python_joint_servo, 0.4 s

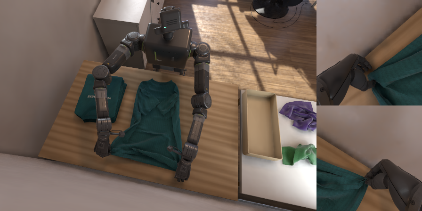R joints 103 23 -94 48 -108 56 -145, 767 -215 80, 5 -1 -100, 100 -6 5, 0, tips 14 42 125, 22 52 126, 2 49 125, -13 47 121, -28 49 109. L joints 86 11 -42 28 41 -61 4, 778 213 15, -2 0 -100, -100 9 2, 36, tips 14 -21 125, 21 -71 126, 4 -72 125, -13 -72 122, -27 -74 109. Torso joints 180. Base. Camera 834 112 1070, -39 -9 -92, -21 98 -1
right.servo_j([1.795, 0.400, -1.633, 0.840, -1.892, 0.976, -2.523])
right.gripper.move(0.000)
right.move_thumb(0.014, 0.042, 0.125)
right.move_index(0.022, 0.052, 0.126)
right.move_middle(0.002, 0.049, 0.125)
right.move_ring(-0.013, 0.047, 0.121)
right.move_little(-0.028, 0.049, 0.109)
left.servo_j([1.505, 0.184, -0.741, 0.491, 0.724, -1.070, 0.072])
left.gripper.move(0.036)
left.move_thumb(0.014, -0.021, 0.125)
left.move_index(0.021, -0.071, 0.126)
left.move_middle(0.004, -0.072, 0.125)
left.move_ring(-0.013, -0.072, 0.122)
left.move_little(-0.027, -0.074, 0.109)
torso.move(0.180)
base.move(0.000, 0.000, 0.000)

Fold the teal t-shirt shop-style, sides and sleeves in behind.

right.servo_j([1.796, 0.398, -1.632, 0.836, -1.891, 0.977, -2.526])
right.move_thumb(0.020, 0.079, 0.104)
right.move_index(0.018, 0.028, 0.115)
right.move_middle(0.005, 0.040, 0.120)
right.move_ring(-0.013, 0.047, 0.122)
right.move_little(-0.028, 0.050, 0.109)
left.servo_j([1.493, 0.188, -0.743, 0.503, 0.722, -1.068, 0.078])
left.gripper.move(0.018)
left.move_thumb(0.015, -0.030, 0.125)
left.move_index(0.021, -0.060, 0.126)
left.move_middle(0.004, -0.063, 0.126)
left.move_ring(-0.013, -0.061, 0.122)
left.move_little(-0.027, -0.065, 0.109)
